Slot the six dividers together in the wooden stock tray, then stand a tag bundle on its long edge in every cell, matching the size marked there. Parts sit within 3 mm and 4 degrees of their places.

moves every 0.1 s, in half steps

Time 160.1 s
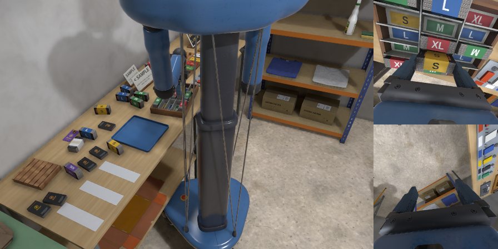C539 R590703634507595531430482569094e571691549 L484743624499600500529500596089e467690546

L500542500
L500538500
L500528500
L500516500
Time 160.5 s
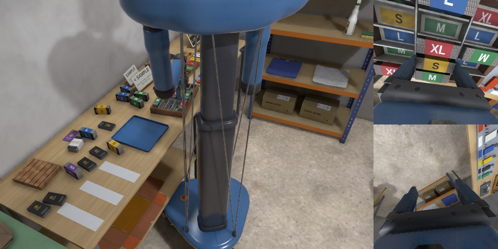C539 R590703634507595531430482569094e571691549 L484750624499600500529500596089e467690546

L501506498
hold
hold
L500500500
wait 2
L500500500500500500510
hold
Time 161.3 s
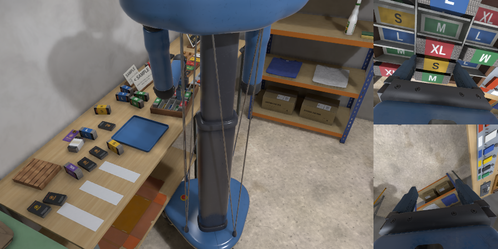C539 R590703634507595531430482569094e571691549 L484751624500600500529500596089e467690546

hold
hold
L500490500
L500472500
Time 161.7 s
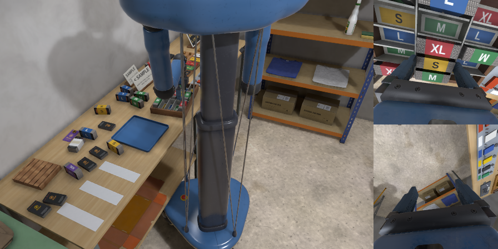C539 R590703634507595531430482569094e571691549 L484749624500600500529500596094e467690546

L489458502500496500500
L468452505500490500500
L443458508500472500500
L418474513500448500500
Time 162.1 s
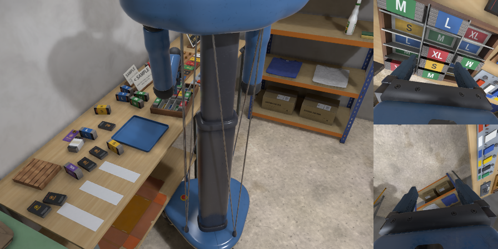C539 R590703634507595531430482569094e571691549 L475740625500600500513500599094e466690546

L406488515500430500500
L409496514500422500500
L413498514500418500500
L418500513500418500500
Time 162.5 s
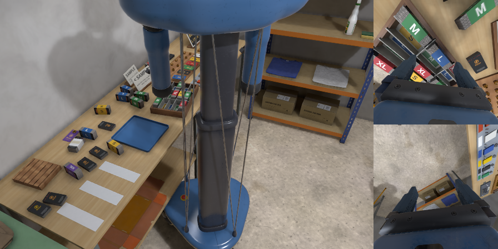C539 R590703634507595531430482569094e571691549 L455739629501600500454500589094e463690549

L418500513499418502500
L413500514499420502500
L411502513500424500500
L409504514500432500500
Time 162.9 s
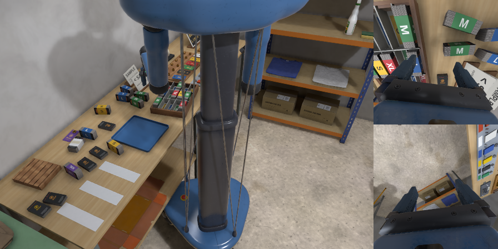C539 R590703634507595531430482569094e571691549 L436740632501600500412501548094e459689555

L415510514499450502500
L427520510499472502500
L446528507
L468530505502498501500
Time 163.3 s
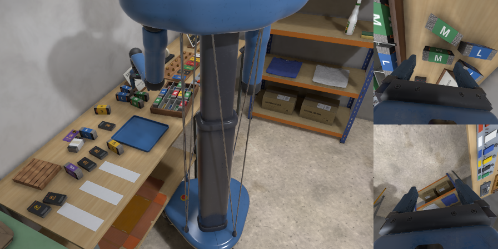C539 R590703634507595531430482569094e571691549 L421745634500600500405500530094e454687561

L487526501
L497518501
L500510500
hold
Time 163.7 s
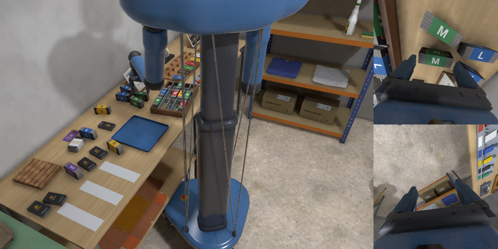C539 R590703634507595531430482569094e571691549 L420748634500600500405500530094e453686561

hold
hold
L500506500
L501514498
L501518498
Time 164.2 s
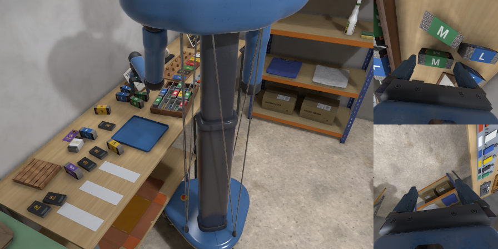C539 R590703634507595531430482569094e571691549 L420750634500600500405500530094e453687561

L501522498
L500518500
L500512500
hold
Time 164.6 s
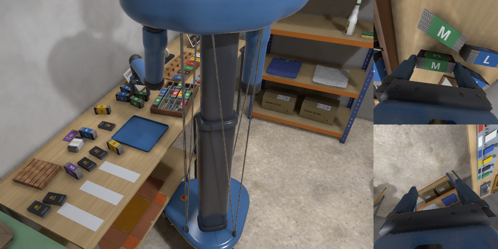C539 R590703634507595531430482569094e571691549 L420754634500600500405500530094e453686562

hold
L500500500500500500487
hold
hold
hold
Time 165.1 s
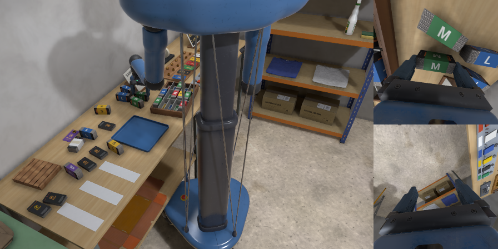C539 R590703634507595531430482569094e571691549 L420754634500600500405500530089e453686562

hold
L500498500
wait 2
L500478500
L504456500500502500500
L527440497500516500500
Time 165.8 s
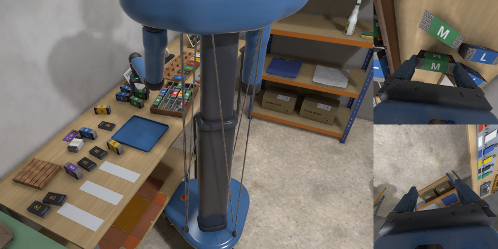C539 R590703634507595531430482569094e571691549 L420749634500600500405500531089e453687561

L551434496500532500500
L563442492498556499500
L568456492498576499500
L567470494500586500500
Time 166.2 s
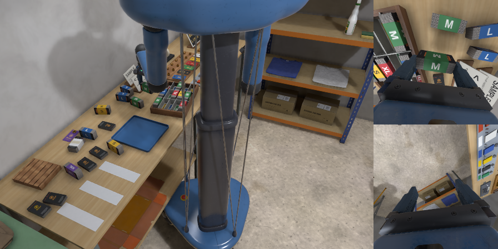C539 R590703634507595531430482569094e571691549 L431738633500600500420500560089e458688557

L562480496500588500500
L558484495500588500500
L559486493500586500500
L560486493501582498500
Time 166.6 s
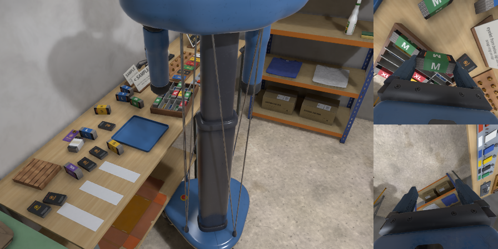C539 R590703634507595531430482569094e571691549 L447733631499600500482500598089e461689554

L562490494499574497500
L565496493498556499500
L566504496500538500500
L551516496500520500500
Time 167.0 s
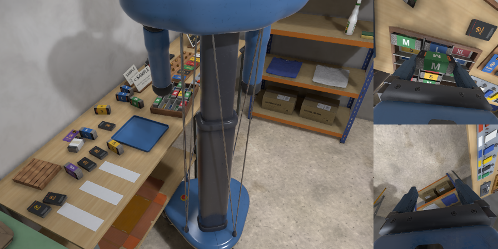C539 R590703634507595531430482569094e571691549 L461732630500600500527500596089e464689552

L534526496
L516524498
L504514500
L500506500
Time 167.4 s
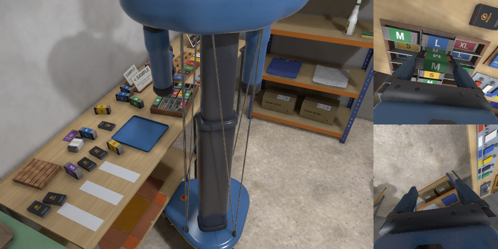C539 R590703634507595531430482569094e571691549 L466737630500600499529501596089e465690551

hold
hold
hold
L498508499
L499518497
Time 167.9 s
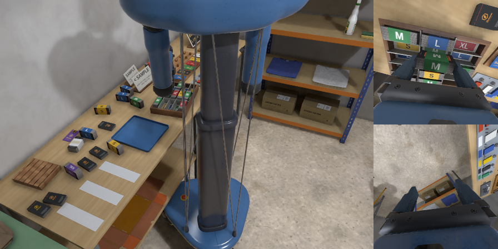C539 R590703634507595531430482569094e571691549 L466737630500600500529500596089e465690551

L499530497
L500540500
L500542500
L500538500
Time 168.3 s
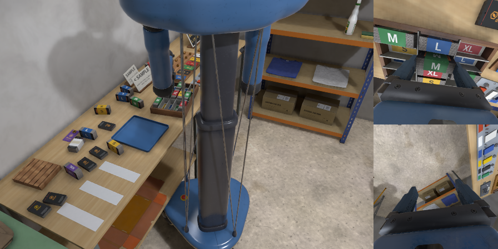C539 R590703634507595531430482569094e571691549 L465745629500600499529501596089e465690550

L500528500
L500516500
L500506500
hold
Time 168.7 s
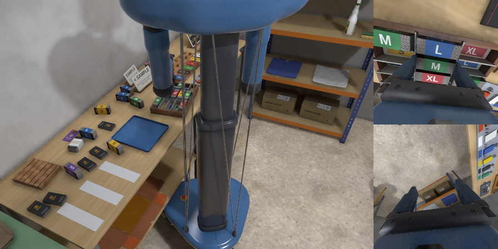C539 R590703634507595531430482569094e571691549 L465751629500600500529500596089e465690550

hold
L501500498500500500510
hold
hold
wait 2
